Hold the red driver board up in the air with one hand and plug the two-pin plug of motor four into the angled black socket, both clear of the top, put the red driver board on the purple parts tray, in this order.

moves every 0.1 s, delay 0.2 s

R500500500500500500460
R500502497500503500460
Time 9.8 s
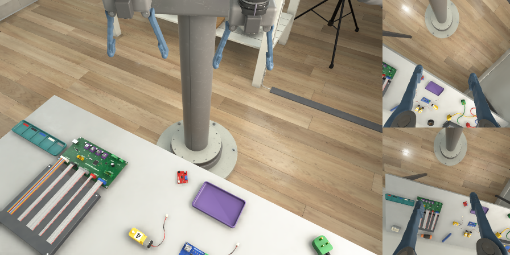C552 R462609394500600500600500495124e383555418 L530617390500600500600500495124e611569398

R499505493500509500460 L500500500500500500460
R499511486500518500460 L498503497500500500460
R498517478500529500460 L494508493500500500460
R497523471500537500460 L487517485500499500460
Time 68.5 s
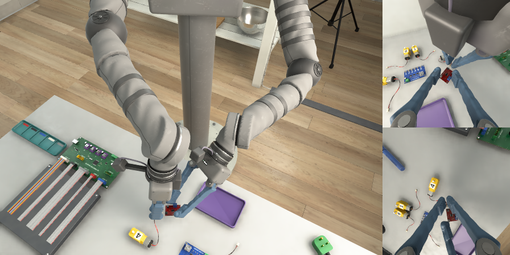C552 R474670311484597480493519598003e444594396 L485669314438559447446517582031e582638409

L500500500500498502500
hold
L499499500500498501500
hold
hold
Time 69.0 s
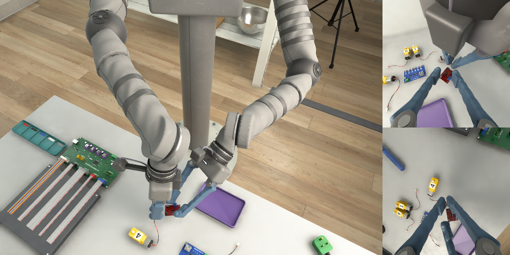C552 R474670311484597480493519598003e444594396 L485669314438558446444516581031e582639409

L498501500
L497501500
hold
L497500500
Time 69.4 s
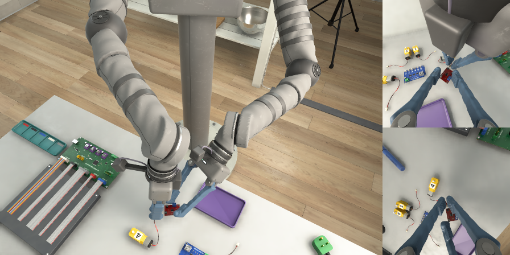C552 R474670311484597480493519598003e444594396 L485669314439558446444516581031e581639409

L497500500
L496500500
L496499500
L496499500
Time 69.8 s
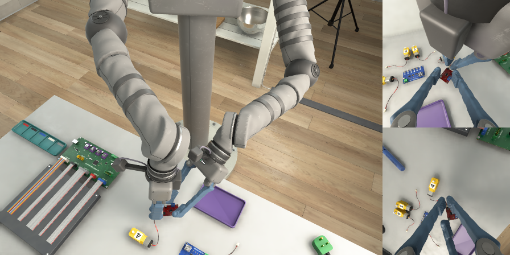C552 R473670311483597480493519598003e444594396 L484669314439558446443516581031e580639409

L496499500
hold
hold
hold
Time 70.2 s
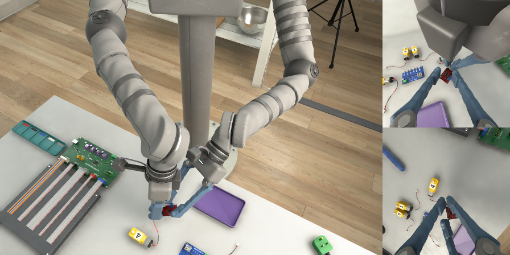C552 R473670311483597480493519598003e444594396 L483669313439558446443516581030e580639409

L497500500
L496500500
L495500500
L494499500
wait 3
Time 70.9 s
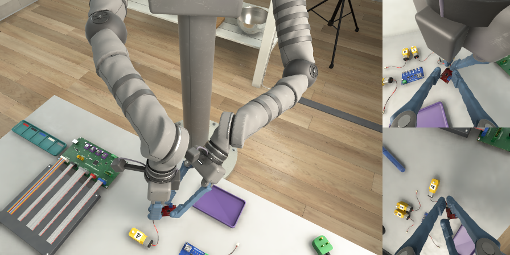C552 R473670311483596480493519598003e444594396 L482669313440558446443516581030e579639409

L495499501
L494499501
L496499501
L499499501
L502499501e501503503
